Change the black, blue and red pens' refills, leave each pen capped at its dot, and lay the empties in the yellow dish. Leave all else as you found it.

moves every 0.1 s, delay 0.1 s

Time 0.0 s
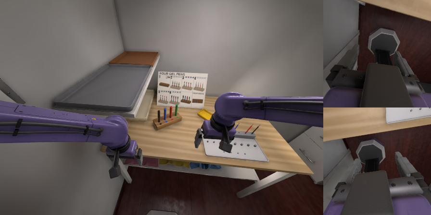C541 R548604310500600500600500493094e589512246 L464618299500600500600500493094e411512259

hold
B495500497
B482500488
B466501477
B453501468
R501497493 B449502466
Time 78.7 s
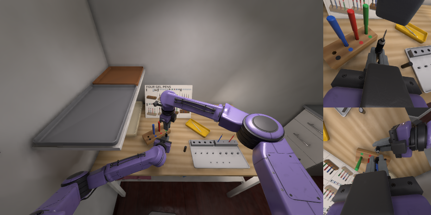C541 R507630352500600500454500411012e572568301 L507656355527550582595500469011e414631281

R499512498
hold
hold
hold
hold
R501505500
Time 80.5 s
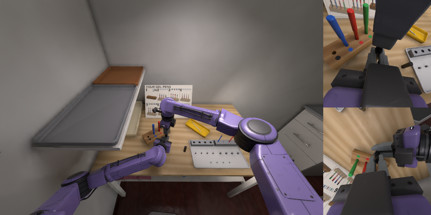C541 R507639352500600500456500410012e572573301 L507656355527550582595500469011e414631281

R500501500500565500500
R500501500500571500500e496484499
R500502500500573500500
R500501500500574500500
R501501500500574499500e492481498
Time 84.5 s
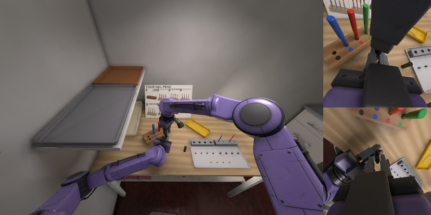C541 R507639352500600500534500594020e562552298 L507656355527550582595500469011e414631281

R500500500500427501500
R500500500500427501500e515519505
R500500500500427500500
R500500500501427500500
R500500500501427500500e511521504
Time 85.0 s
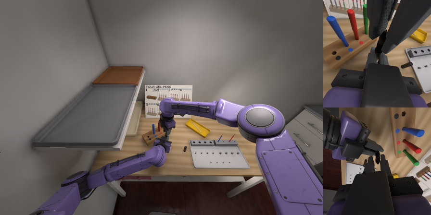C541 R507639352500600500436500577020e567559300 L507656355527550582595500469011e414631281

R500500500500427500500
R500500500500427500500
R500500500500427500500e508520502
R500500500500427501500
R500500500500427501500
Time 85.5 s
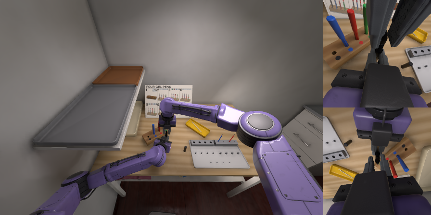C541 R507639352500600500401500483020e571567301 L507656355527550582595500469011e414631281

R500500500500427500500e506517500
R500500500501431500500
R500500500500450500500
R500500500
R500500500500490500500
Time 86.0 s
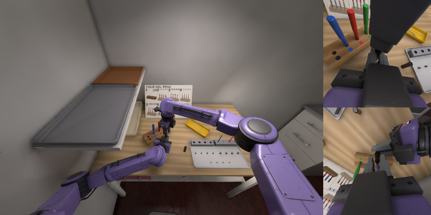C541 R507639352500600500453500412020e572573301 L507656355527550582595500469011e414631281

hold
hold
hold
R500500500500500500488
hold
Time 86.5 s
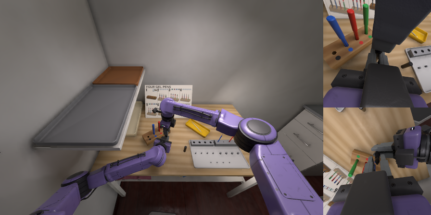C541 R507640352500600500458500409012e572573301 L507656355527550582595500469011e414631281

hold
hold
R500500500500513500500e500500500
R500500500500535500500
R500500500500556500500
R500500500500567500500e497484499
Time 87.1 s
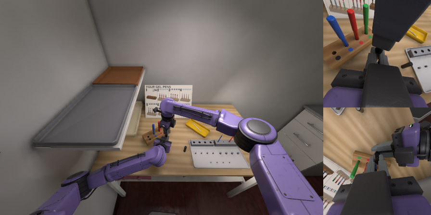C541 R507640352500600500439500420012e572571301 L507656355527550582595500469011e414631281

R500499500500571500500
R500499500500573500500e495484499
R500500500500573499500
R500500500500573499500
R500499500500573499500e492481497
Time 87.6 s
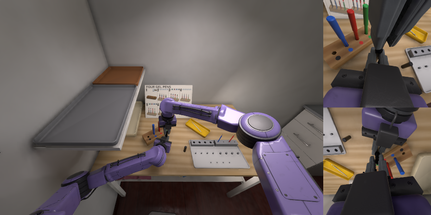C541 R506640352500600499400500510012e569564301 L507656355527550582595500469011e414631281

R500499500501573500500
R501500500501574500500
R501500500500573500500e489481496
R501500500500573500500
R501499500500573500500e487483496
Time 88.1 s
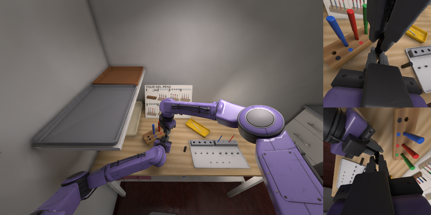C541 R506640352499600500458500591012e565556299 L508656355527550582595500469011e414631281

R500499500500573499500
R501499500500573499500
R501500500500573499500e482483494
R501500500500573500500
R501500500500573500500
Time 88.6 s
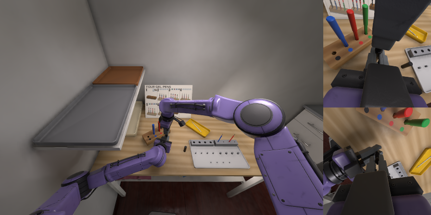C541 R507640352500600500557500582012e559549297 L508656355527550582595500469011e414631281

R501499500500573500500
R500499500500573499500e479487491
R500499500500573499500
R500500500500571499500
R500499500500566500500 L500500500500500500500
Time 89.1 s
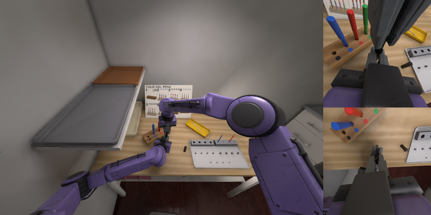C541 R507639352500600500600500492012e550543293 L508655355527550582595500469011e414631281

R500499500500555500500 L500500500
R500499500500539500500 L500500500
R500500500500523500515
R500500500501511500508
hold
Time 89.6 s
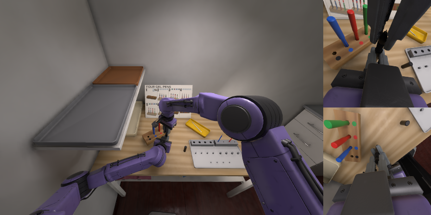C541 R507639352500600500575500434025e544541291 L507655355527550582595500469011e414631281

hold
R500500499500487500500
R500500499500465500500e514504506
R500500500500444500500
R501500500500432500500
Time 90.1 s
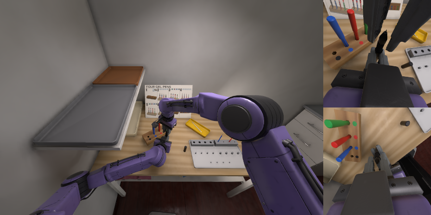C541 R507640352500600500586500449020e548542292 L508655355527550582595500469011e414631281

R501500500500428500500
R500500500500428500500e523513509
R500500500500427500500
R500499500500427500500
R500500500500427500500
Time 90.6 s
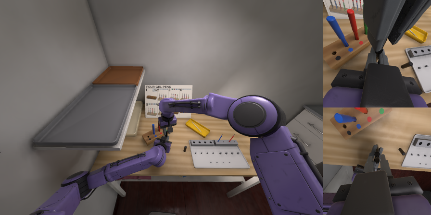C541 R507640352500600500588501547020e557547296 L507656355527550582595500469011e414631281

R500500500500427500500e519518508
R500500500500427500500
R500500501501427500500
R501500500501427500500e516519506
R500500500501427500500
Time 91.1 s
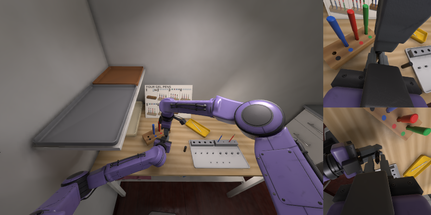C541 R507640352500600500503500600020e564554298 L507656355527550582595500469011e414631281

R500500500500427500500
R500500500500428500500e513520504
R500500500500427500500
R500500500500427500500
R500500500500427500500e509518502
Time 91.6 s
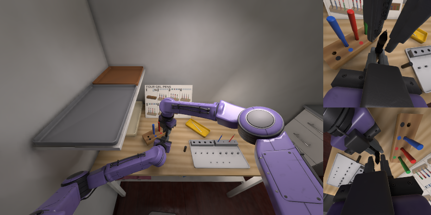C541 R507640352500600500415500553020e569562300 L507656355527550582595500469011e414631281

R500500500500427500500
R500500500500427500500e509520501
R500500500500427500500
R500500500500427500500
R500500500500427500500e506518500
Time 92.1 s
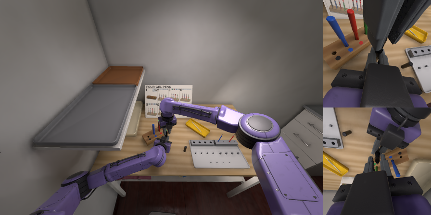C541 R507639352500600500411500454020e571569301 L507656355527550582595500469011e414631281

R500500500500440501500
R500500500500462501500
hold
hold
R500500499500499500500
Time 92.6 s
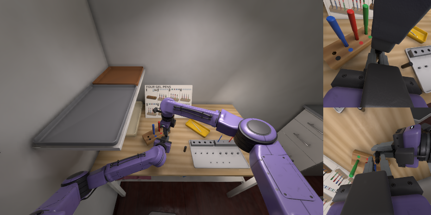C541 R507640352500600500457500410020e572574301 L507656355527550582595500469011e414631281

hold
hold
R500500500500500500488
hold
hold
hold
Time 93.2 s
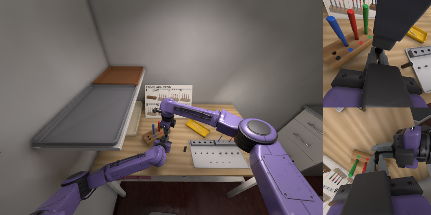C541 R507640352500600500457500410011e573574301 L507656355527550582595500469011e414631281

R500500500500504500496
R500500500500523500500
R500500500500546500500e498491500
R500500500500563499500
R500499500500570499500
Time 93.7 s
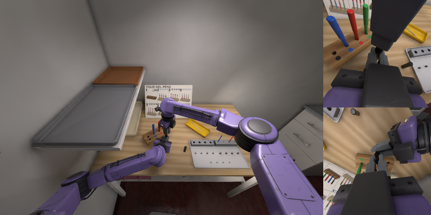C541 R507640352499600500425499433011e572571301 L507656355527550582595500469011e414631281

R500500500500572499500e495482498
R500499500500573500500
R500500500500573500500e494483498
R500499500500573500500
R500500500500573499500e492482497
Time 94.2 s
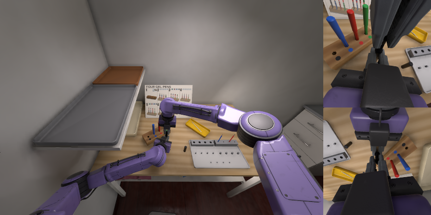C541 R507640352499600499405499530011e569563300 L507656355527550582595500469011e414631281

R500499500500573499500
R500500500500573499500
R501500500500573500500e489481496
R501500500500573500500
R501499500500573500500
